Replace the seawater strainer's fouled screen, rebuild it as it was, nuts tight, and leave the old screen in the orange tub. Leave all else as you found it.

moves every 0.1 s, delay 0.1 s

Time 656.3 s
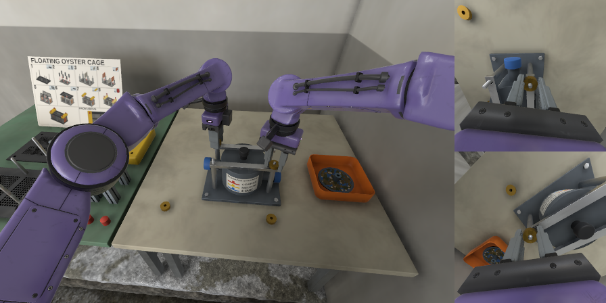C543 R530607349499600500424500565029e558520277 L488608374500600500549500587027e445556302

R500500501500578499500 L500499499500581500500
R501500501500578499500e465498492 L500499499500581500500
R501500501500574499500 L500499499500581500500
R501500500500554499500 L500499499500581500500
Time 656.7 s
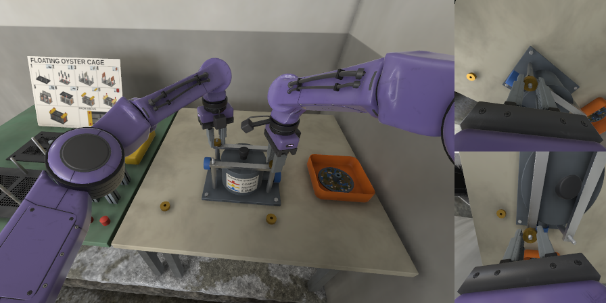C543 R530607349500600500499500600029e547519274 L488608374500600500599500516027e444558302

R501500500500531499500 L500499499500576500500e497510503
L500499499500556500500
hold
L500499500500513500500
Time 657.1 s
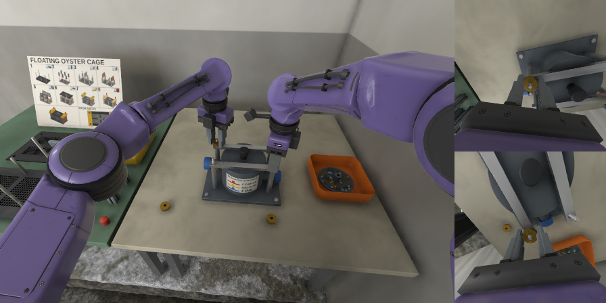C543 R530607349500600500536500593029e544519273 L488607374500600500582500443027e443560303

hold
hold
hold
hold
R501500500500492500511 L500499499500492500513
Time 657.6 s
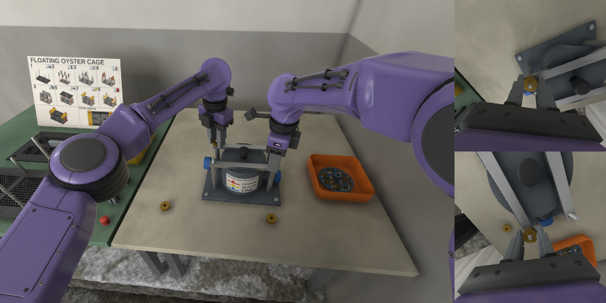C543 R530607349500600500536500593029e544519273 L488607374500600500578500438027e443560303

R501500500500481500500 L500499499500482500500
R501500500500461500500 L500500499500463500500
R500500500500443500500 L500500500500445500500
R499500500500429500500 L501500500500433500500
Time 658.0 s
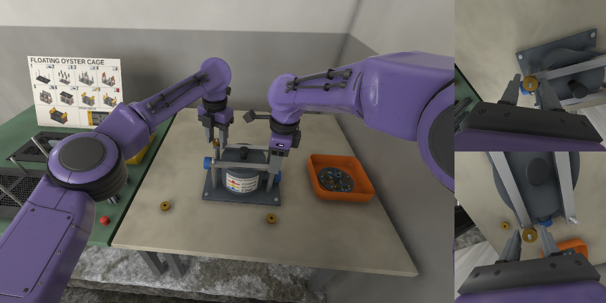C543 R530607349500600500512500599040e547519274 L488607374500600500591500458040e443559303

R499500500500424500500e535503509 L501500500500427500500
R500500500500422500500 L500500500500426500500
R500500500500421500500 L500500500500425500500e502494498
R500500500500421500500 L500500500500425500500
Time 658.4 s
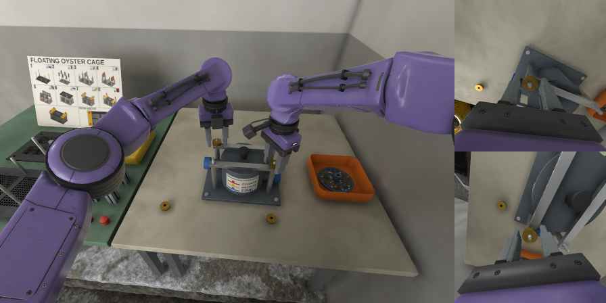C543 R530607349500600500435500576040e558521277 L488607374500600500593500535040e444556302

R500500500500421501500 L500499500500425500500
R500500500500421500500e535515511 L500500500499425500500
R500499500500421501500 L500500499500425500500
R500499500500422500500 L500500499500425500500
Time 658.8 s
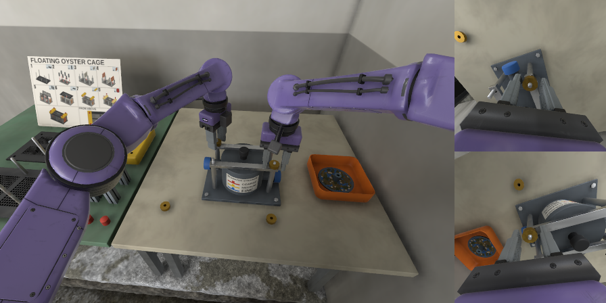C543 R530608349500600500400500498040e569525281 L488608374500600500537500593040e446555301

R500499500500422500500 L500499500500425500500
R500500500500422500500e528521511 L499499500500425500500
R500500500500421500500 L499499500500425499500
R501500500500421500500 L500500500500425500500e504497498
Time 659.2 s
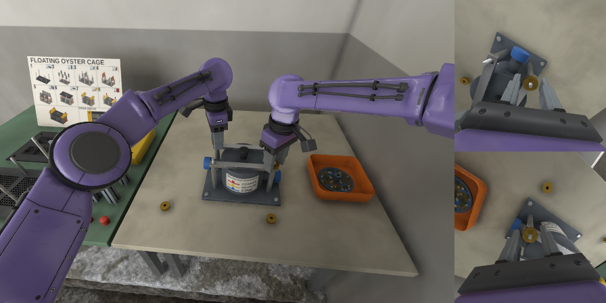C543 R530607349500600500437500423040e578531284 L488607374500600500456500590040e448552300

R500500500500421500500 L500500500500425500500
R500500500500422500500e521526510 L500500500499425500500
R500500500500422500500 L500500500500425499500
R500500500500422501500 L500500500500425499500
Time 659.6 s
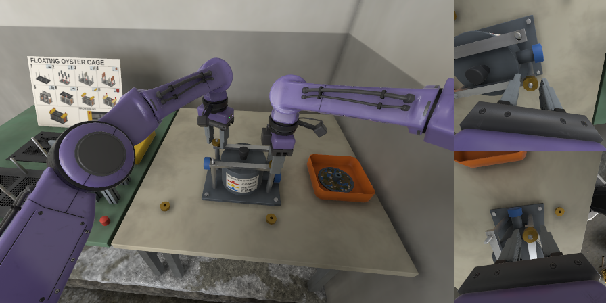C543 R530608349500600500519500402040e585539287 L488607374500600500404500528040e449551299

R500500500500421500500 L500500499500425500500
R500500500500421500500e513526508 L500499499500425500500
R500500500500425500500 L499500500500428500500
R500500500500445500500 L500500500500448500500
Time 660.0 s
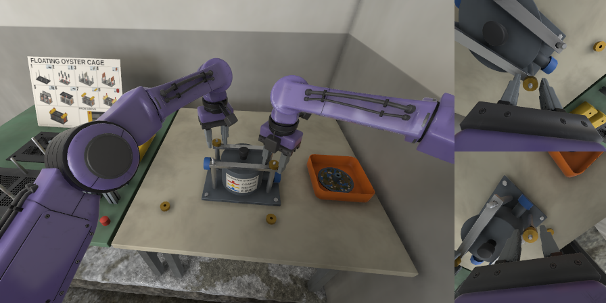C543 R530608349500600500587500451040e589547290 L488608374500600500414500448040e452549298

R501500500500470500460 L500500500500471500460
R500500500500496500500 L500500500500496500500
R500499500500515500500 L500499500500514500500
R500499500500537500500e497490496 L500499500500536500500
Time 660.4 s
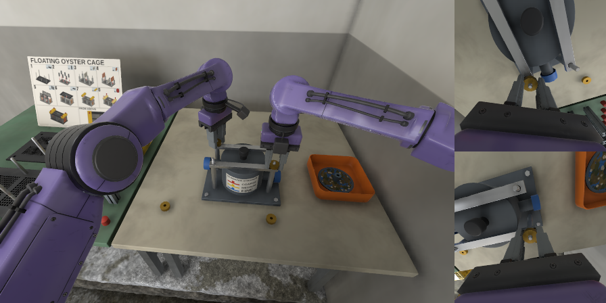C543 R530608349500600500599500483027e590549291 L488608374500600500435500424027e452549298

R500499500500556500500 L500500500500554500500
R500499500500570500500 L500500500500567500500
R499499500500576500500e488476492 L500500500500572500500
R499499500500577500500 L500500500500574500500
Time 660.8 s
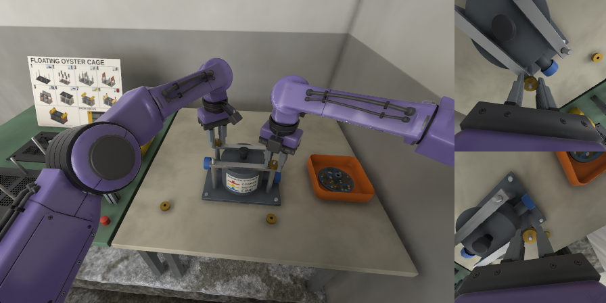C543 R530608349500600500572500430027e587543289 L488608374500600500404500471027e451550298

R499500500500578500500 L500500500500574500500e491506505
R499500500500578500500 L500500500500575500500
R499500500500578500500e481476490 L500500500500575500500
R499500500500578500500 L501500500500575500500
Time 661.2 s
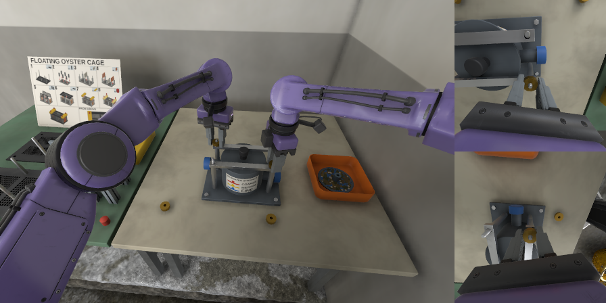C543 R530608349500600500494500400027e582535286 L487608374500600500414500550027e448552300

R499500500500578500500e477478490 L501500500500574500500
R499500500500578500500 L501500500500574500500
R499500501500578499500 L501500500500575500500
R499500501500578500500e470481490 L501500500500575500500
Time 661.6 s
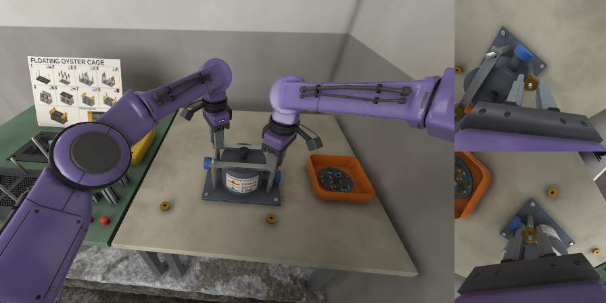C543 R530608349500600500420500439027e574528282 L487608374500600500478500598027e446553301

R500500501500578500500 L501500500500575500500
R500500501500578500500 L501500500500574500500
R500500501500578500500e467487490 L501500500500574500500e494508504
R500500501500579500500 L501500500500575500500
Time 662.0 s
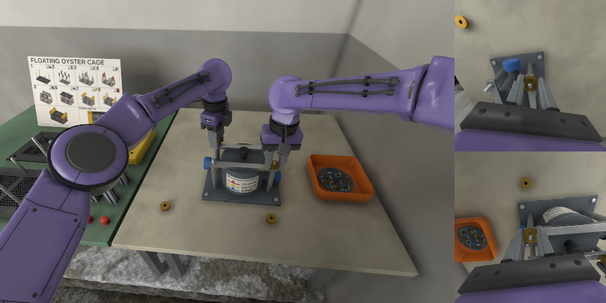C543 R530608349500600500402500521027e564522279 L488608374500600500557500582027e445556302

R500500501500579499500 L500499499500571500500
R500500501500578499500 L500499499500553500500
R500500501500578499500e465496491
R500500501500578499500 L500500500
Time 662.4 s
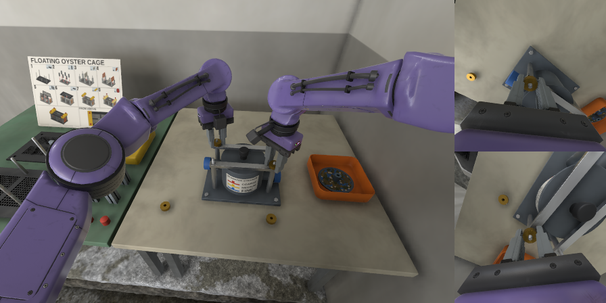C543 R530608349499600500453500588027e553520275 L488608374500600500596500527029e444557302

R500500500499574499500
R500500500500554500500
R500500500500532500500
hold
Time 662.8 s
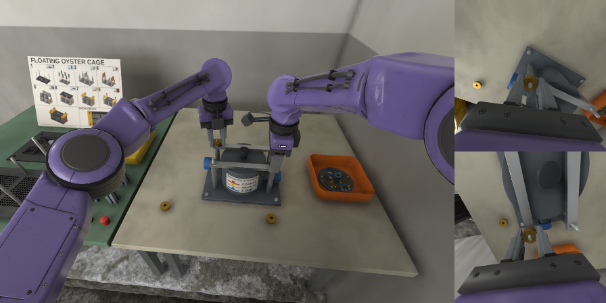C543 R530608349500600500523500597029e545519273 L488608374500600500598500521028e444557302

hold
hold
hold
R500500500500502500518 L500500500500502500518
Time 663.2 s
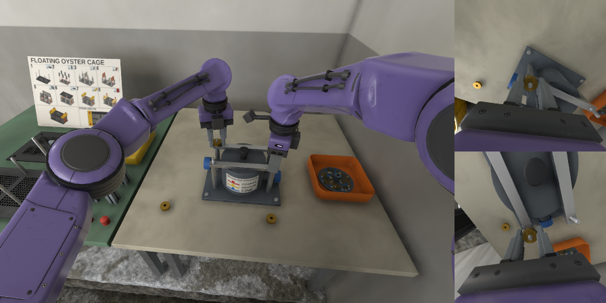C543 R530608349500600500529500596029e544519273 L488608374500600500598500521028e444557302

hold
L500500500500501500500
hold
R500497500 L500497500
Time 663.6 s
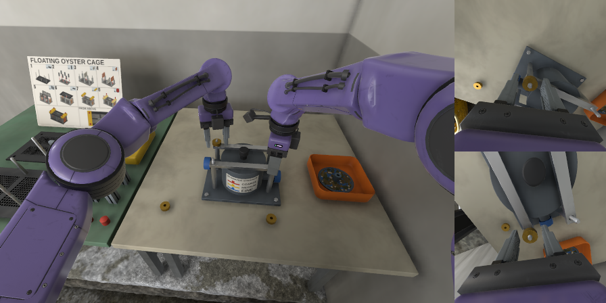C543 R530608349500600500531500595047e544519273 L488608374500600500598500520046e444558302

R500491500 L500492500
R500481499500494500500 L499482499500498500500
R500470496500484500500 L498471497500493500500
R500466488500471500500 L493467492500486500500
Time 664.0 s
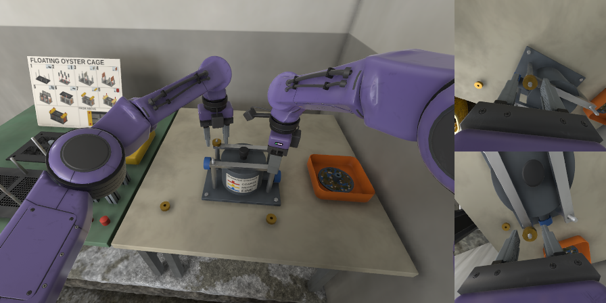C543 R530604349500600500528500596047e545518271 L487605374500600500598500521046e445556302

R499472477500459500500 L485472484500480500500
R499486468500447500500 L475488475500471500500e448472491
R497503463500437500500e534487482 L465506465500461500500
R497518463500430499500e539493489 L459521459500451500500
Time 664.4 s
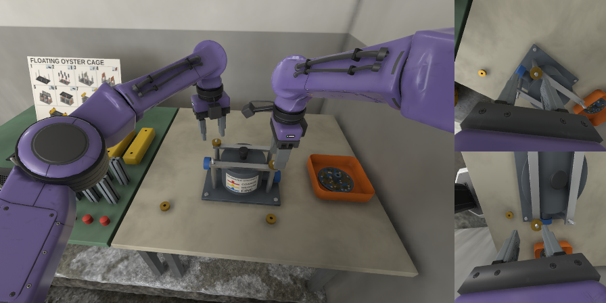C543 R529597342500600501483499598047e553513265 L482597369500600500590500543046e432547299

R497528466500426499500 L457532457499443500500
R498534471499425500500 L458539457499439499500
R499537475499424500500 L459543458499437499500
R499540480499424500500e539516520 L460545459499437499500
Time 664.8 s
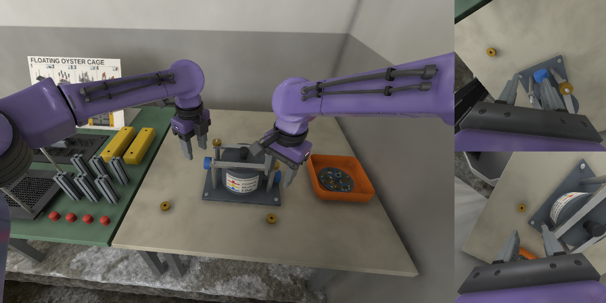C543 R529605332500600500417500555047e565514266 L469607356500600501549499587046e413540291

R499542483500424500500e538521524 L460546460499438500500e468486476
R499545487500426501500e535527528 L462547461499442500500e473490478
R499549489500427501500e530531530 L463546462499447500500
R499547492500436500500e523532529 L468541467499457500500
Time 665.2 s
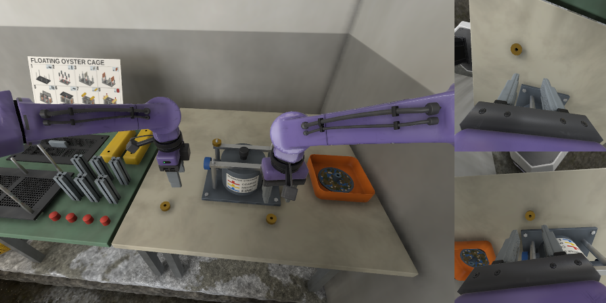C543 R529619326500600500403500475047e577521274 L457622343500600501484499599046e404536284

R499541495500449500500 L475532474499469500500
R500528498500467500500 L484522483499481500500
R500516499
R501506500500493500500
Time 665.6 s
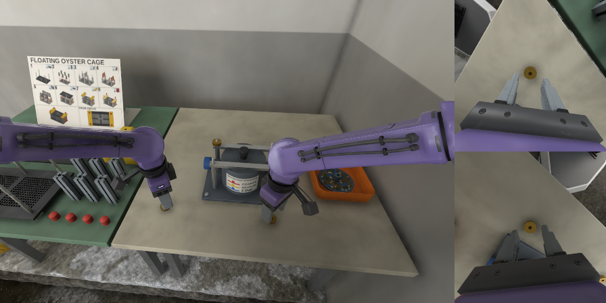C543 R528631324500600500430500428047e581529280 L449632335500600500451500587046e400535281

L499501499
R500500500
hold
hold
Re486489495
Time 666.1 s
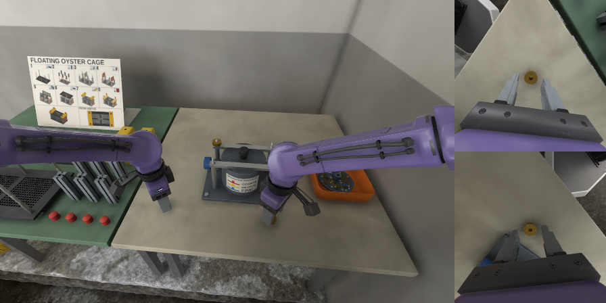C543 R528632324500600500433500426047e581529281 L449632334500600500450500587046e400535281

R500500499e472480491
Re459474486
Re455475485
Re453478484
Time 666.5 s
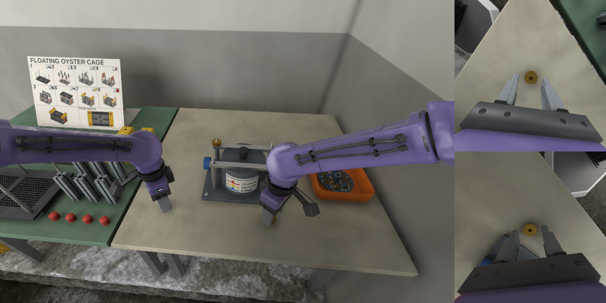C543 R528633324500600499433500426047e571522278 L449632334500600500450500587046e400535281

Re453482484
Re461488487
hold
hold
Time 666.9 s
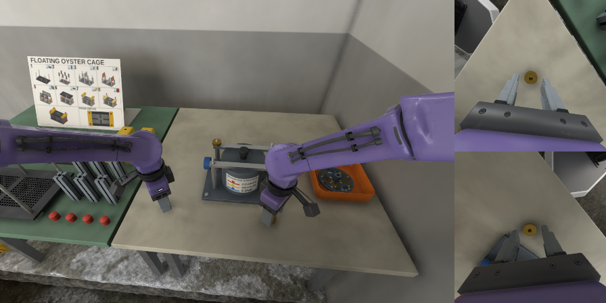C543 R528632324500600500433500426047e558518273 L449632334500600500450500587046e400535281

hold
R501500501
hold
hold
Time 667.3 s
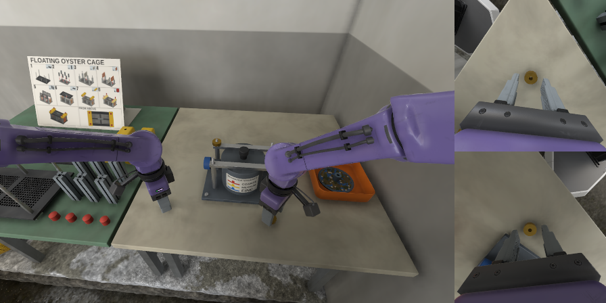C543 R528632324500600500433500426047e557518273 L449632334500600500450500587046e400535281

R500504500 L499505500
R500509500 L499509500
R500514500501501500500 L499515500
R500516500 L499516500
R500514499 L500514500
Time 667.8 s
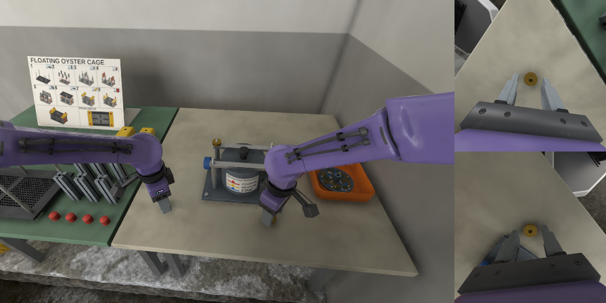C543 R528635325500600500432500426047e556519275 L448635334500600500450500587046e401536282

R500511499 L500510500
hold
R500503500500500501460 L500503500501500500460
R500501500500500501460 L500501500501500500460
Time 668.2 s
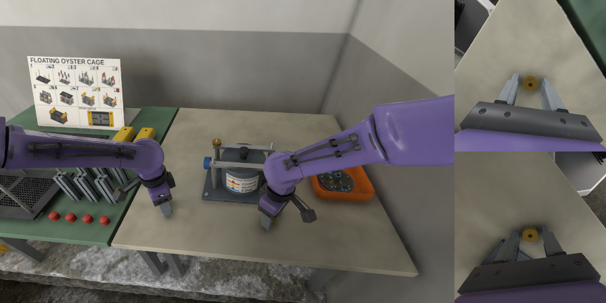C543 R528639324500600501432501426047e555520276 L448639335500600500450500587046e401537283

R500500500500500500460 L500500500500500500465
R500500500500500500490
R500499500500500500490 L500499500
R500494500500500500490 L500495500
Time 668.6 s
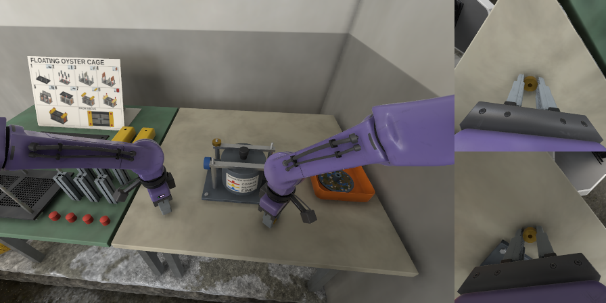C543 R528639324500600500432500426027e555520276 L448639335500600500450500587027e401537283

R500487500500498500500 L501488500500498500500
R500472500500487500500 L504476502500486500500
R500459501500473500500 L509465504500470500500e512479489
R501444504500455500500 L516457508500452500500e525471489
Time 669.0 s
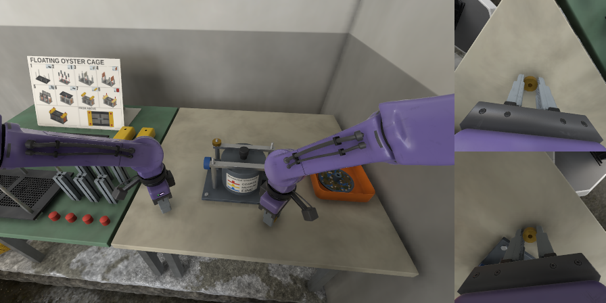C543 R528634324500600501437500422027e559518273 L449634335500600500444500583027e403533281

R501436508500441500500 L523455510500439500500e537468490
R502434513500431500500 L528457513500431500500e547468491
R502436518500426500500 L530461514500428500500e552472491
R503441525500424499500 L531465515500427500500e554477492
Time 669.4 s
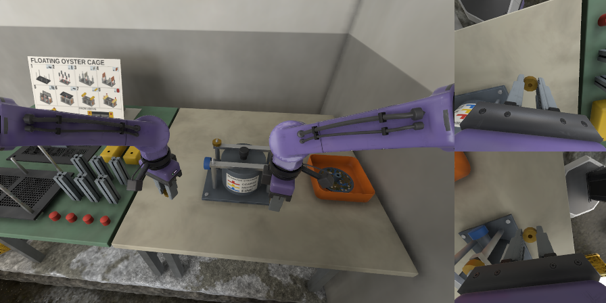C543 R528614327499600500496500400027e574517269 L456621338500600500405500531027e416524278

R503446531500424499500 L531467515500427500500e554482492
R504453539500423499500 L532469515500426500500e555487492
R504461546500423500500 L533470516500426500500e554492493
R504472555500423500500 L534470517500426500500
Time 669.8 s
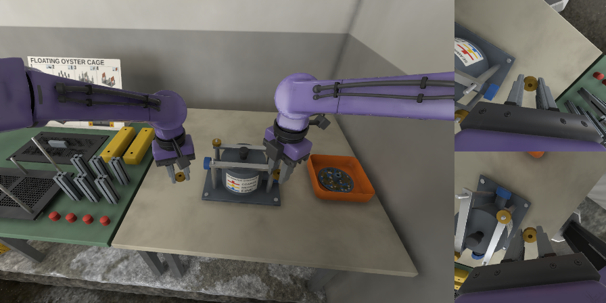C543 R529597337500600500573500431027e582525276 L466610343500600500412500452027e433519276

R505482562500424501500 L536470518500427500500
R505494566501427500500 L539469519501428500500
R505503566501434500500 L540469519501432500500e539511504
R503510555501448500500 L536474516501444499500e526512507
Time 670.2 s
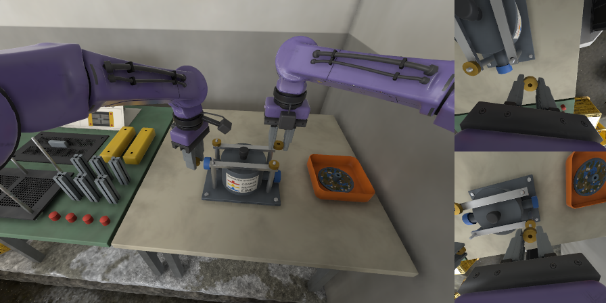C543 R531591356500600500600500507027e577537289 L477600349499600500474500403027e450520275

R502511541500464500500 L528480512500460499500
R500509524500480500500 L517488507500477499500
hold
hold
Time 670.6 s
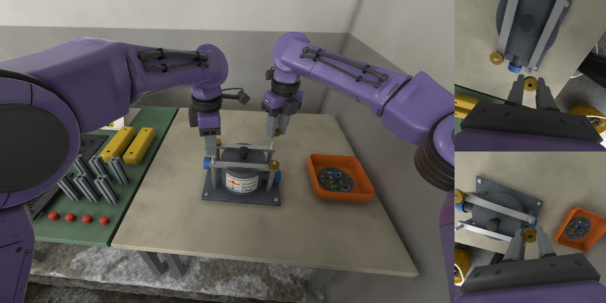C543 R532593369500600499589500546027e571545295 L486594353500600500518500402027e454523276

R499500500501499500500
hold
hold
hold
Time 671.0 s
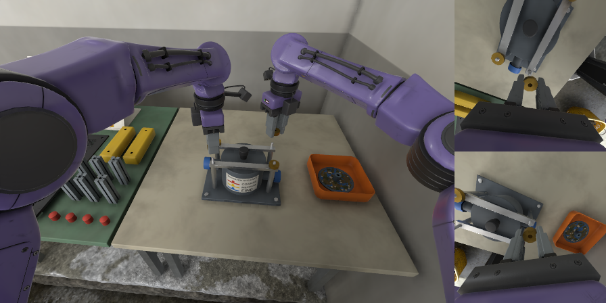C543 R532594370500600500588500547027e571545296 L486594353500600500519500402027e454523277

R500504500 L499503500
R500508501 L499508500
R500514501 L499514500
R500519501 L500519500
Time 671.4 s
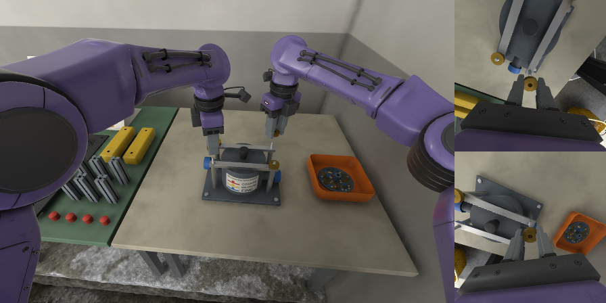C543 R532596370500600500588500547027e571546296 L486596353500600500519500402027e454523277

R500522500 L500521500
R500522500 L500522499
R500518500 L500518499
R500514500 L500514499
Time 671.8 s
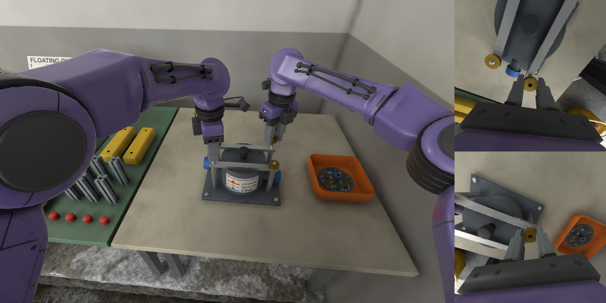C543 R532602370500600500588500547027e572548297 L486603353500600500519500402027e455524278

L500508500
hold
R500501500
hold
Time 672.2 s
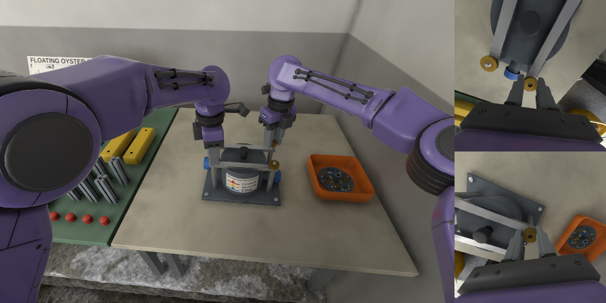C543 R532605370500600500588500547027e573549297 L486605353500600500519500402027e456525279

hold
R500503500 L500502500
R500505500500501500500 L500505500500501500500
R500505500500507500500 L500505500500507500500
R500503500500518500500 L500504500500517500500
R500501500500538500500 L500501499500538500500
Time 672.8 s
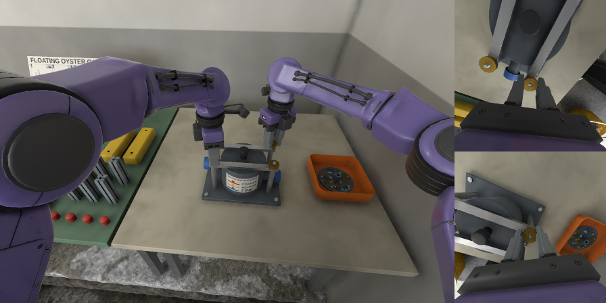C543 R532606370500600500590500544027e573549297 L486606353500600500516500401027e455525279

R500500500500558500500 L500500499500558500500
R500500500500572500500 L500500499500572500500e473502512
R500500500500578500500e489487496 L500500499500578500500
R500500500500580500500 L500500499500580500500
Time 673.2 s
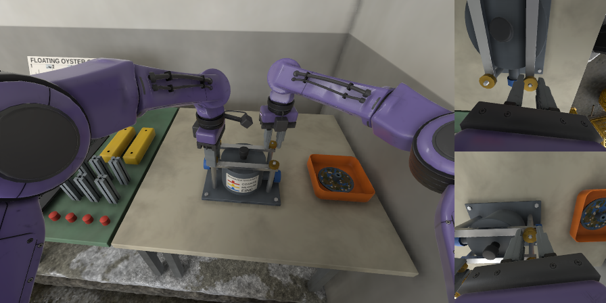C543 R532606370500600500599500484027e570544295 L486606353500600500456500410027e448526282

R500500500500580500500 L500500499500581500500
R500500500500581500500 L500500499500581500500
R500500500500581500500 L500500500500581500500
R500501500500581500500 L500500500499580500500e473515516
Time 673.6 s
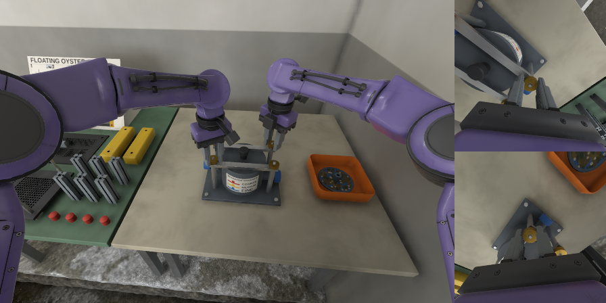C543 R532606370500600500550500413027e565540294 L486606353500600500403500478027e440528286

R500501500500581500500 L500500500500581500500
R500501500500580500500 L500500500500580500500
R500501500500580500500e483493496 L500500500500581500500e477521515
R500501500500580500500 L501500500500581500500
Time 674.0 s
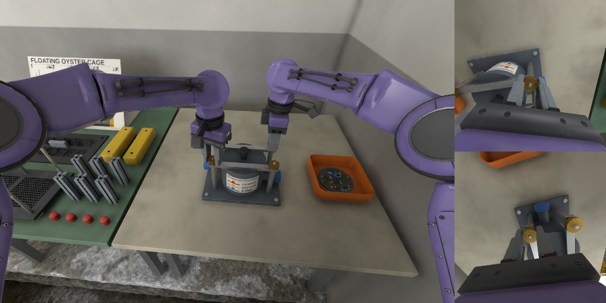C543 R532607370500600500464500407027e559537292 L486607353500600500421500562027e432534291

R500501500500581500500 L501500500500581500500
R500501500500581500500 L501500500500580500500e483523513
R500501500500581500500 L501500500500580500500
R500501500500581500500 L501500500500581500500
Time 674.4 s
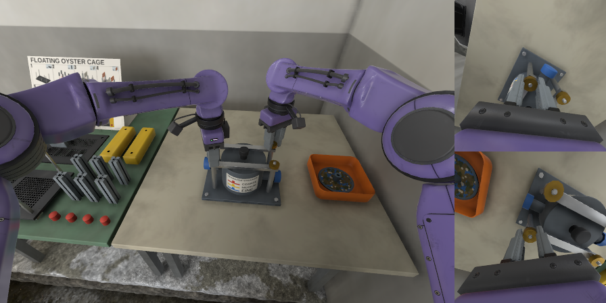C543 R532606370500600500405500470027e554535290 L486606353500600500499500600027e426541295

R500501500500581500500 L501500500500581500500e487526512
R500501500500581500500 L502500500500581500500
R500501500500580500500 L502500500500581500500
R500501500500580500500 L502500499500581500500e492526509
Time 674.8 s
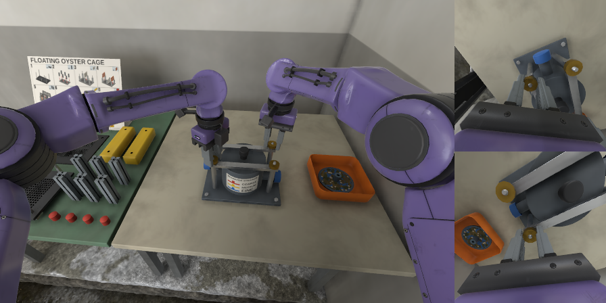C543 R532607370500600500417500556027e547534289 L486607353500600500577500564027e422548298

R500501500500580500500 L502500499500581500500
R500501500500581500500e489502499 L502500499500580500500
R500501500500577500500 L501500499500576500500
R500501500500556500500 L501500499500556500500
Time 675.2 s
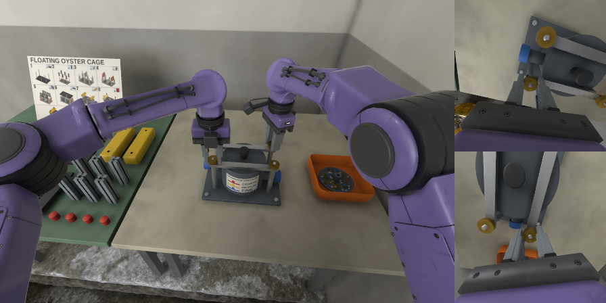C543 R532606370500600500491500600027e543534288 L486606353500600500598500480027e421556301

R500501500500532500500
L501499499500513500500
hold
hold
